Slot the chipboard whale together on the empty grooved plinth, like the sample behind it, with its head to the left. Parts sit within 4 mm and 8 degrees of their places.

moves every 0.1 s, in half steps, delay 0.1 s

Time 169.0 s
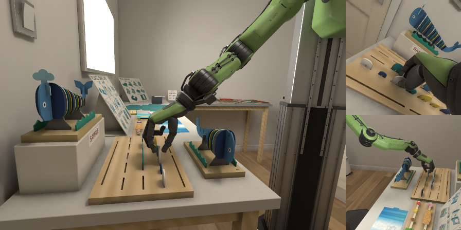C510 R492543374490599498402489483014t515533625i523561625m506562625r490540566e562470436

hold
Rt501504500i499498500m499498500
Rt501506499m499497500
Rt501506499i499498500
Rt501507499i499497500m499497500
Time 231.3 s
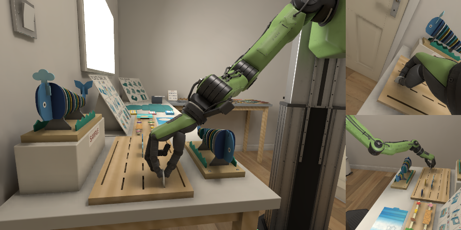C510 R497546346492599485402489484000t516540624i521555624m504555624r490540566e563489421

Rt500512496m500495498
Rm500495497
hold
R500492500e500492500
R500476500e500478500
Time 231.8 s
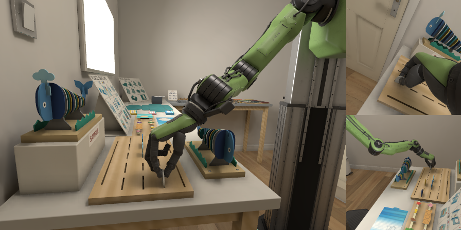C510 R497546346492599485402490484000t515541624i521555624m503554624r490540566e563489421

R500460502e500464502
R500448502e497456504
R500444502e497454504
R500448500e498454502
R500456500e500456500
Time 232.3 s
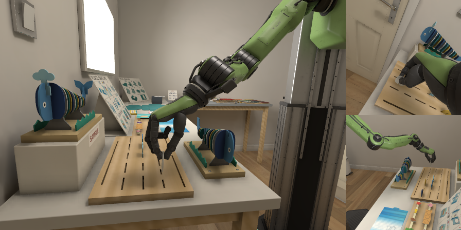C510 R497534346491598485402489484000t515541624i521555625m503554624r490540566e562480421

R500458500e500456498
R502456500e500456500
R502454500e500456500
R500462500e502456498
R500476500e503468496
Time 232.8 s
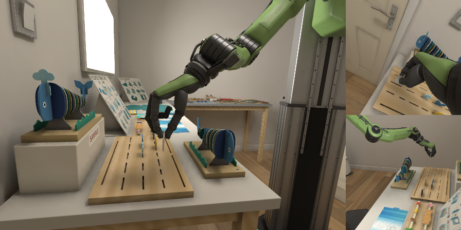C510 R497522346491599485402489484000t515541624i521555625m503554624r490540566e562468421

hold
hold
hold
hold
R513504518499486508500
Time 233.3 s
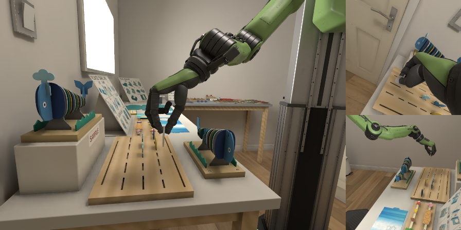C510 R497521346492599485402490484000t515541624i521555625m503554624r490540566e563464421

R528510541495472515500
R542512566495460519500
R550506579495448519500
R553500582495442515500
R552494578498440510500
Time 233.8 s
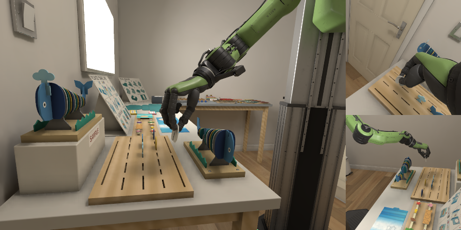C510 R505522360484596477415475453000t515541624i521555625m503554624r490540566e561463445

R549490573501438504500
R544488566504438501500
R538486561509438497500
R533484556511440494500
R530484552512440492500
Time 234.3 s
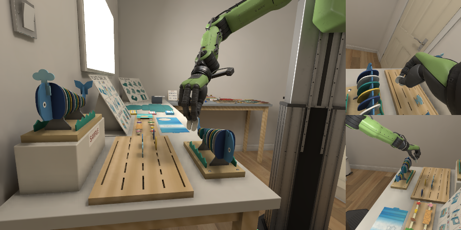C510 R517520378496597475454476415000t515541624i521555625m503554624r490540566e549438467

R528484549513440492500
R529488558514440490500
R530492566512442490500
R527494567510450489500
R524496563510458491500
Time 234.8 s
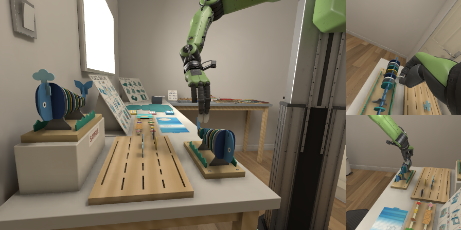C510 R526517394514598488504488401000t515541624i521555625m503554624r490540566e539418462

R516496547507470495500
R507496530503482496500
R503496517502490498500
hold
R502498502500498500500
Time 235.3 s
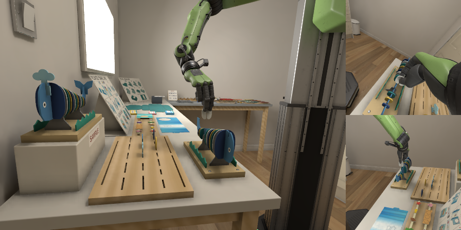C510 R530517404520598496523491403000t515541624i521555625m503554624r490540566e537413459

R502498502
R500498502500500500500
R500500500
hold
hold
hold
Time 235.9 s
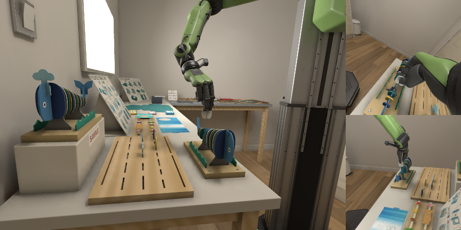C510 R530516404520598496524491403000t515541624i521555625m503554624r490540566e537412459

R500504500
R500518500e500518498
R500534500e500534498
R500548498e500544502
R498552498e502548502
R498550498e500546502
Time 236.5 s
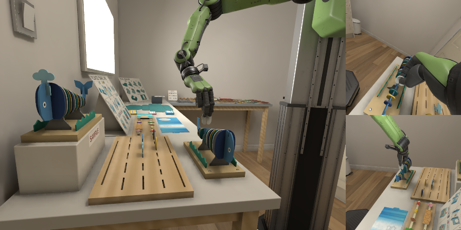C510 R530523404520598496524491403000t515541624i521555625m503554624r490540566e537419459

R498540500e498542498
R500526498e499528496
hold
hold
hold
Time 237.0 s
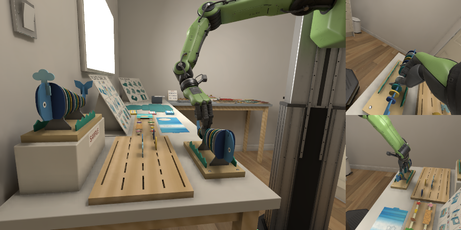C510 R530532404520598496524491403000t515541624i521555625m503554624r490540566e537428459

hold
hold
Rt499497500i499502500m500503500
Rt500498499
Rt500498499i499502500m501503500
